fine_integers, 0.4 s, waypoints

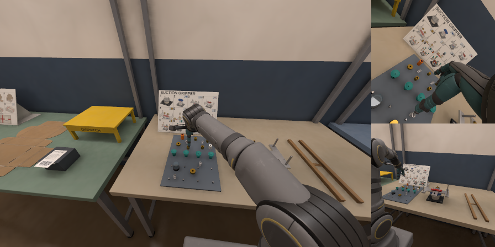R 478 197 169, 0 3 -100, 100 3 1, 58, tips 13 -9 104, 13 87 105, 5 38 68. Base. Camera 27 168 563, 82 9 -57, 11 -99 0
47785,19700,16934,-21778,-22404,-369,5826,1251,-853,10366,1317,8716,10450,492,3750,6842,0,0,0

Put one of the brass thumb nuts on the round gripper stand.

47754,19679,16903,-21777,-22403,-367,5777,1232,-555,10419,1220,8753,10404,492,3650,6242,0,-1,0
